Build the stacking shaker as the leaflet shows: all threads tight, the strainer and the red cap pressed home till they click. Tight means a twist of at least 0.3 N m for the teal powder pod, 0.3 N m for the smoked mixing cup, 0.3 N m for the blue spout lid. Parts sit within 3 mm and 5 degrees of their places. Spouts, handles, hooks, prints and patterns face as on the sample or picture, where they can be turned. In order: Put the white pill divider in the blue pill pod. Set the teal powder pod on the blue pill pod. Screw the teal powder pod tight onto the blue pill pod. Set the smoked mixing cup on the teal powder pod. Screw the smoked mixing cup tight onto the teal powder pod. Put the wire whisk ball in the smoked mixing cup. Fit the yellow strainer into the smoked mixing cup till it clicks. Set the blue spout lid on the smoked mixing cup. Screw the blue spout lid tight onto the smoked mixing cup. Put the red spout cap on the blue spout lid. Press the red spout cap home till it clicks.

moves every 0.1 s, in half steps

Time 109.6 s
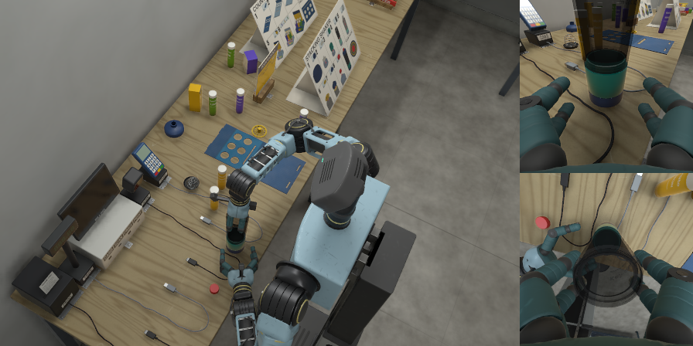C557 R510881456500600500518500598059t519464630i519539631m481537631r481466631e557841514 L512916441489526596599500512086t519551631i519449631m481449631r481551631e525863323

Rt500499500i500501500m500501500r500499500
R501502504500496500500t499497500i500503500m500503500r500497500
R502502501500474500500t499496500i500504500m500504500r500496500
R504502501500446500500t499493500i500507500m500507500r500490500
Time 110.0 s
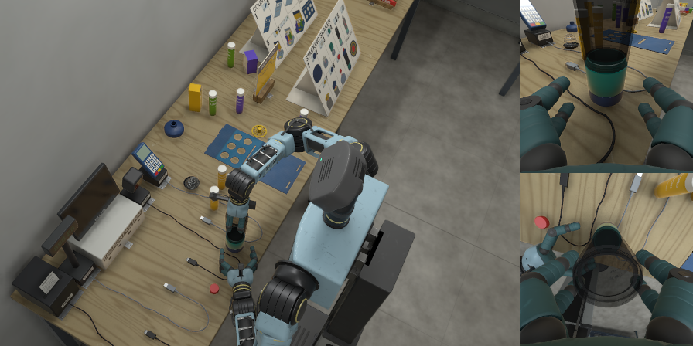C557 R510881457500600500515500599066t519460630i519543631m481540631r481463631e558841514 L512916441489526596599500512086t519551631i519449631m481449631r481551631e525863323

R504500499500412500500t500494501m500507500
R502500499500388500500i500501500m500503500r500494500
R502500499500374500500t500499501i500498500r500498500
R502500499500370500500t500501500e493472512
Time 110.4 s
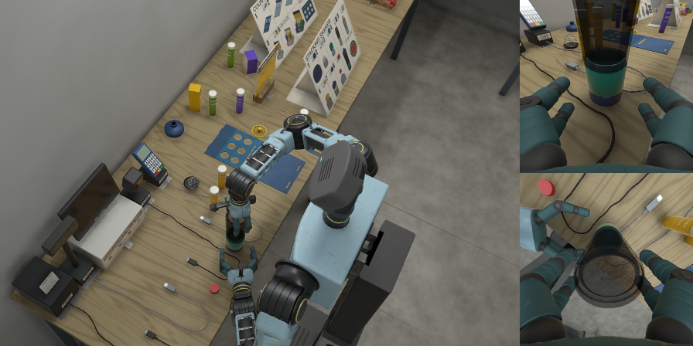C557 R510881456500600500462500593076t519454631i519546631m481545631r481455631e557838515 L512916441489526596599500512086t519551631i519449631m481449631r481551631e525863323

R502498501499368502500t500501500
R502498499498366501500
R502500499500366500500
R502500499500366500500e492472508
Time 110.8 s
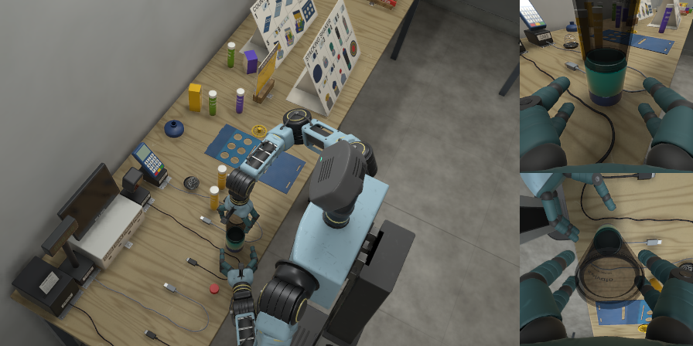C557 R510881457500600500410500543074t519455631i519545631m481545631r481455631e556834517 L512916441489526596599500512086t519551631i519449631m481449631r481551631e525862323

R502500499500366500500
R502500499500366500500
R502500501500366500500
R502500501500366500500
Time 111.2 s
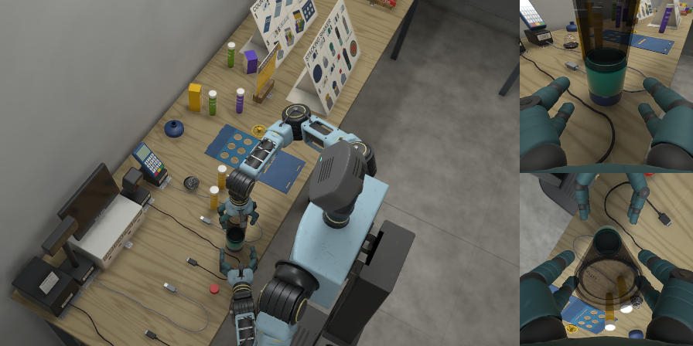C557 R510881456500600500404500471074t519455631i519545631m481545631r481455631e554830518 L512916441489526596599500512086t519551631i519449631m481449631r481551631e525862323

R502498501500366500500
R502500499500370500500
R502500499500382500500e492478502
R502500499500400500500
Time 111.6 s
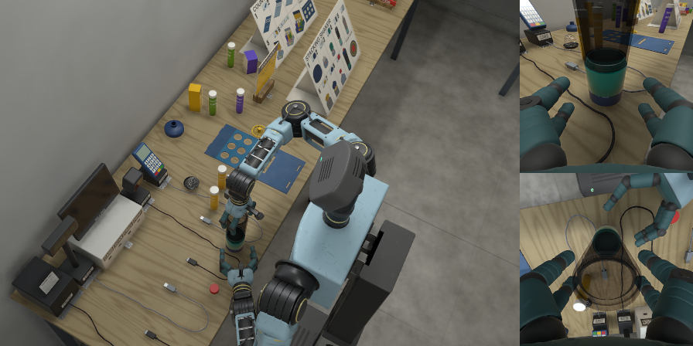C557 R510881457500600500447500415074t519455631i519545631m481545631r481455631e554827519 L512916441489526596599500512086t519551631i519449631m481449631r481551631e525862323

R502500499500432500500
hold
hold
hold
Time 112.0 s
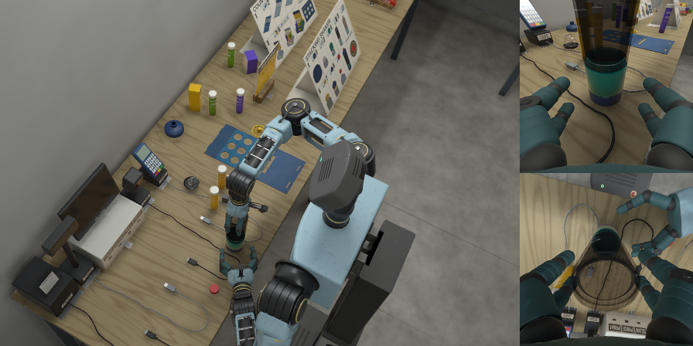C557 R510881457500600500474500403074t519455631i519545631m481545631r481455631e553825519 L512916441489526596599500512086t519551631i519449631m481449631r481551631e525863323

hold
hold
Rt500505500i500494500m500494500r500505500
hold
Rt500505500i500494500r500505500
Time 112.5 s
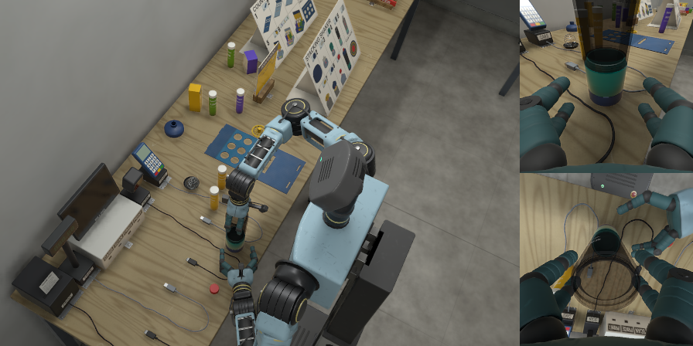C557 R510881457500600500474500403065t519459631i519541631m481541631r481458631e553825519 L512916441489526596599500512086t519551631i519449631m481449631r481551631e525863323

Rt500505500i500494500m500495500r500505500
Rt500505500i500495500m500495500r500501500
Rt500505500i500495500m500499500
R502504499t500507499i500490499m500489499r500511499
R502510499t500520496i500469493m500468493r500534493
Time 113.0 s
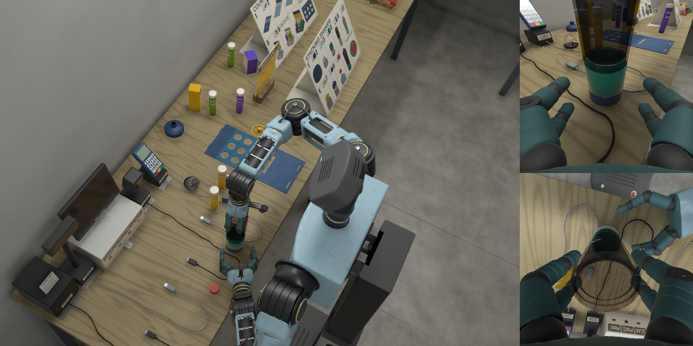C557 R510881457500600500474500403056t519464631i519536631m481539631r481460631e553825519 L512916441489526596599500512086t519551631i519449631m481449631r481551631e525863323

R502514499t500533490i500453480m500450481r500550481
R502520499t500535488i500449476m500447476r500553477
R502522499
Rm500448477
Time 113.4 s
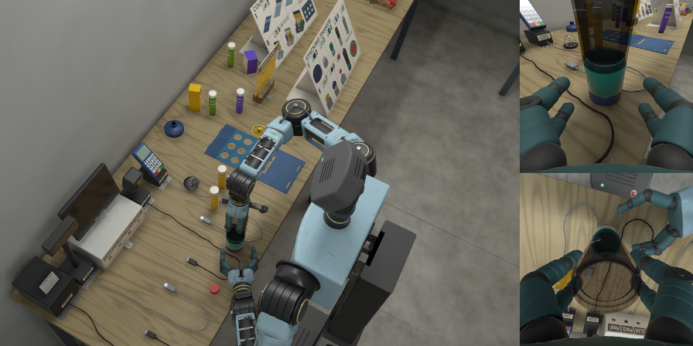C557 R510882457499600500474500403052t519466630i519534631m481538631r481462631e553826519 L512916441489526596599500512086t519551631i519449631m481449631r481551631e525862323

hold
hold
R502520501499514498500
R502520501499540498500
R502520501499572498500
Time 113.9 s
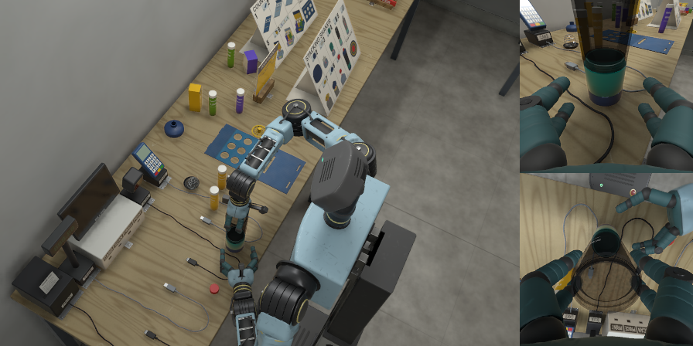C557 R510882457499600500468500405052t519466630i519534631m481538631r481462631e554826519 L512916441489526596599500512086t519551631i519449631m481449631r481551631e525863323

R502520499499600498500
R502520501499620498500
R502520501499630498500
R502520501499634498500
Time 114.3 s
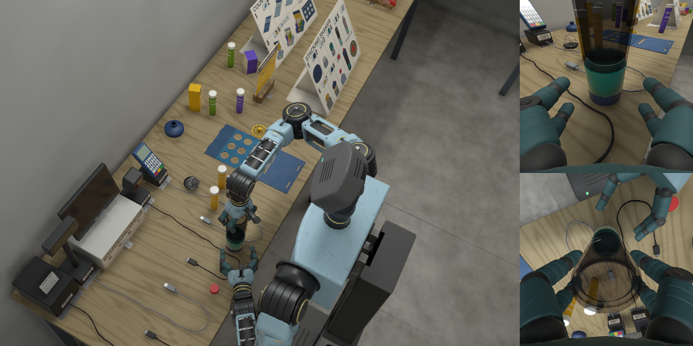C557 R510882456499600500421499439052t519466630i519534631m481538631r481462631e554830519 L512916441489526596599500512086t519551631i519449631m481449631r481551631e525863323

R502520501499634498500
R504520501499634498500
R505520503499634498500
R505520503499628498500
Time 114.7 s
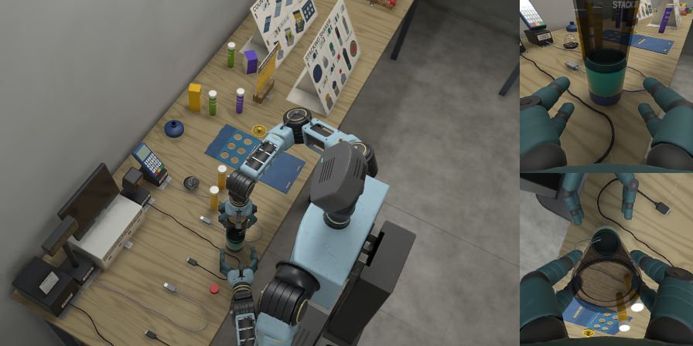C557 R509882456499600500400499507052t519466630i519535631m481538631r481462631e556834517 L512916441489526596599500512086t519551631i519449631m481449631r481551631e525863323

R505520503499614498500
R505520503499586498500
R505520503499552498500
hold
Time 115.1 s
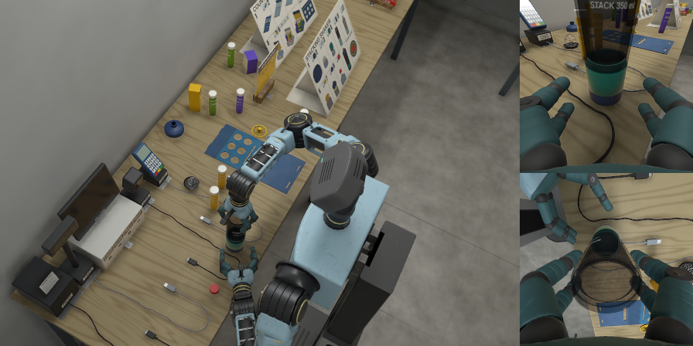C557 R509882456499600501417498556052t519466630i519535631m481538631r481462631e557838516 L512916441489526596599500512086t519551631i519449631m481449631r481551631e525863323

hold
hold
hold
R505518503497502497500
Lt500499500i500502500m500502500r500498500
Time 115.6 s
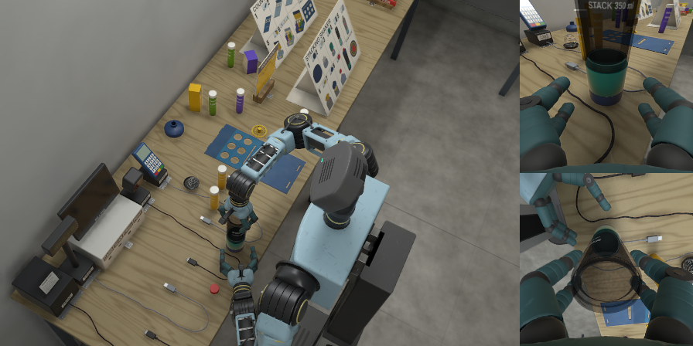C557 R509882456499600501419499559052t519466630i519535631m481538631r481462631e557838516 L512916441489526596599500512086t519551631i519449631m481449631r481551631e525863323

R505508503 Lt500494501i500510501m500510501r500490501
R504498501 L501500504t500499500i500502500m500503500r500497500
R504482501 L497504513t500499500i500499500m500499500r500501500
R504466501 L494506524t500501500
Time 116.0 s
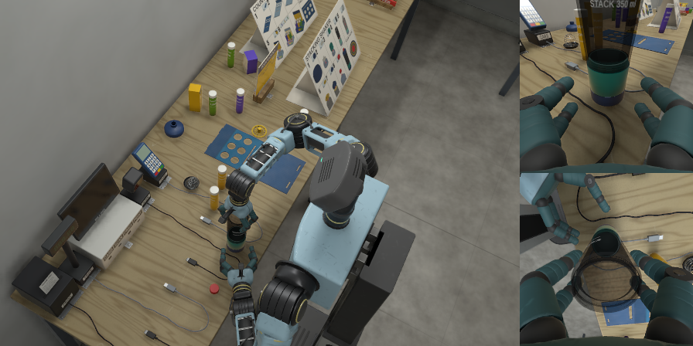C557 R510882457500600500419500559052t520466630i519534631m481538631r481462631e557838516 L511916442489526596599500512079t519549631i519453631m481453631r481547631e525863323

R502452499e486466508 L493510535
R504448499500500500500e482452511 L493512541
R502452499e483450513 L494514545
R502462499e489460511 L494514545
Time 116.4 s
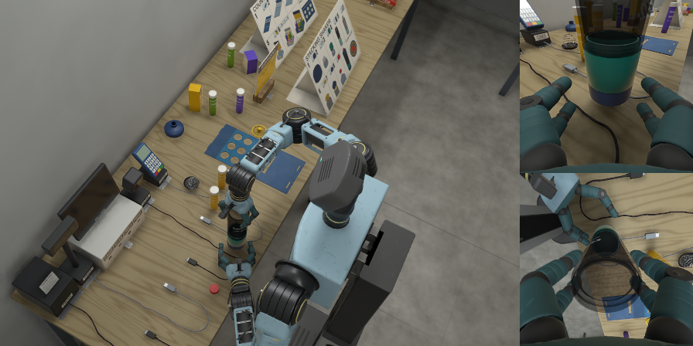C557 R510874457500600500420500559052t520466630i519534631m481538631r481462631e554832517 L510918448489526596599500512081t519549632i519451631m481451631r481549631e524866329

R502476499e491474505 L496512540
R502486499 L499508534
L499504521
L501502510
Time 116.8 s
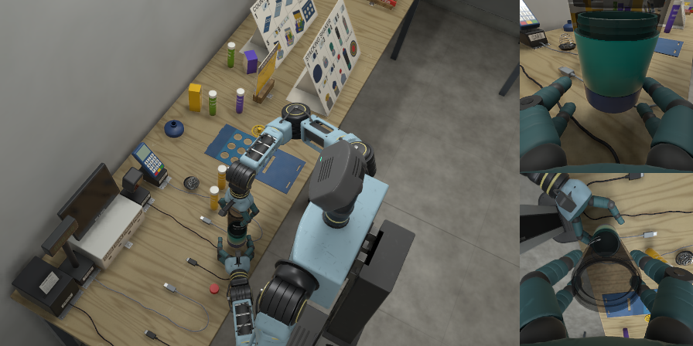C557 R510871457500600500420500559052t520466630i519534631m481538631r481462631e553829518 L509919454489526596599500512081t519549632i519451631m481451631r481549631e524869334

hold
hold
L502500499
hold
hold
L504500499
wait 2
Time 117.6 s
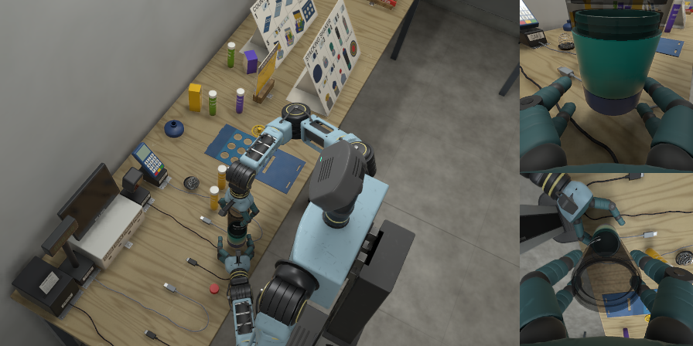C557 R510871457500600500420500559052t520466630i519534631m481538631r481462631e553829518 L509919454489526596599500512081t519549632i519451631m481451631r481549631e524869334

hold
Lt500494500i500507500m500507500r500493500
Lt500490500i500511500m500511500r500488500
Lt500490500i500511500m500511500
Lt500503500i500511500m500511500r500489500
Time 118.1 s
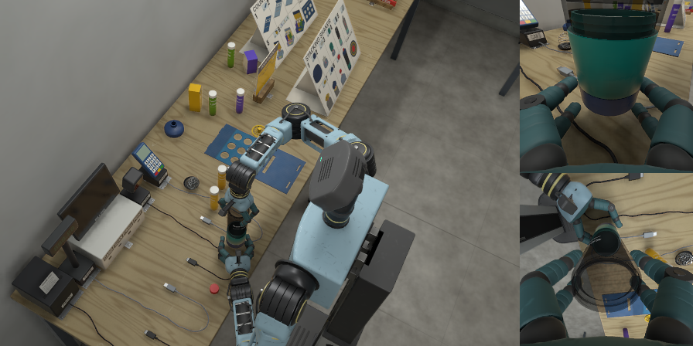C557 R510871457500600500420500559052t520466630i519535631m481538631r481462631e553829518 L509919454489526596599500511066t519542632i519460631m481460631r481540631e524869334

Li500512500m500512500r500488500
Li500512500m500512500r500488500
Li500500499m500512500r500488500
Lt500501500m500513500r500487500
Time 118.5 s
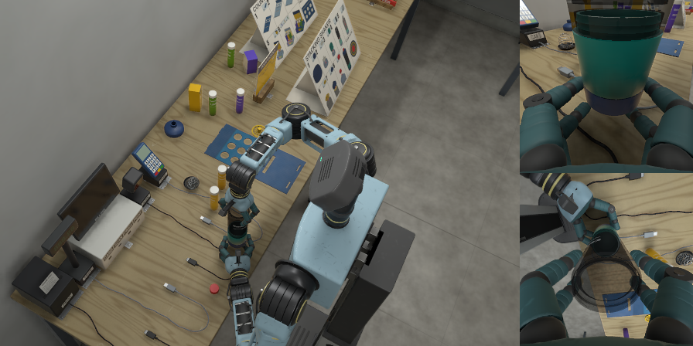C557 R510871457500600500420500559052t520466630i519534631m481538631r481462631e553829518 L509919454489526596599500512064t519548632i519468632m481473631r481527631e524869334

Lm500513500r500487500
Li500501500m500510500
Lt500484499i500524495m500519492r500481492
Lt500495500i500506501m500505500r500495500
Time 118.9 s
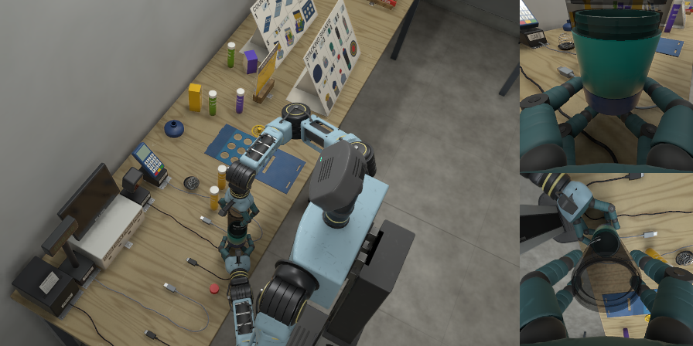C557 R510871457500600500420500559052t520466630i519534631m481538631r481462631e553829518 L509919454489526596599500512061t519546632i519468631m481488630r481512630e524869334

Lt500496500i500507499m500506498r500494498
Lt500482499i500528492m500519490r500481490
Lt500467494i500546478m500534474r500466474
Lt500463491i500550472m500536469r500464469
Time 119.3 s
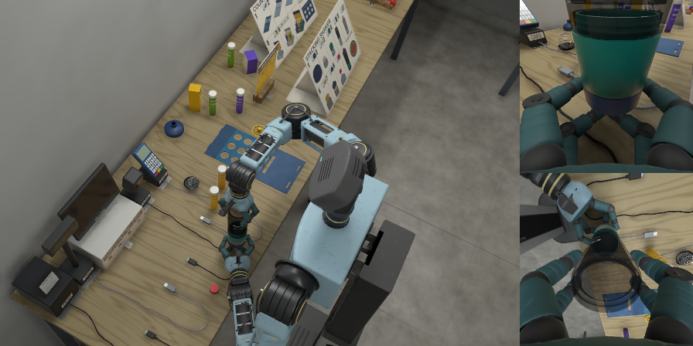C557 R510871457500600500420500560052t520466630i519535631m481538631r481462631e553829518 L509919454489526596599500512059t519544631i519469631m481495628r481505628e524869334

Lt500461491i500551471m500537469r500463469
L501500502t500462491
L501500504
hold
hold
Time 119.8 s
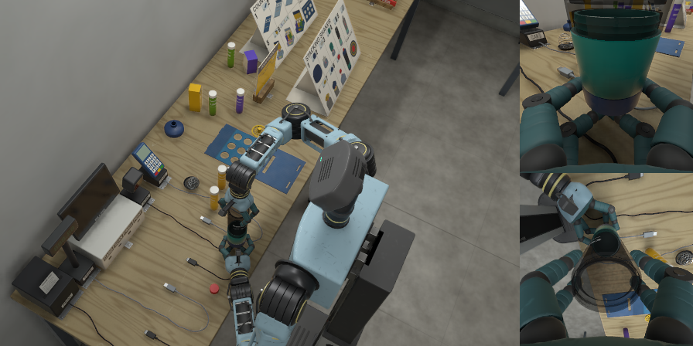C557 R510871457500600500420500560052t520466630i519535631m481538631r481462631e553829518 L509920455489526596599500512058t519544631i519469631m481495628r481505628e524869335

hold
R502498499500500500500
R502498499500508500500
R502498499500516500500
R502498499500522500500
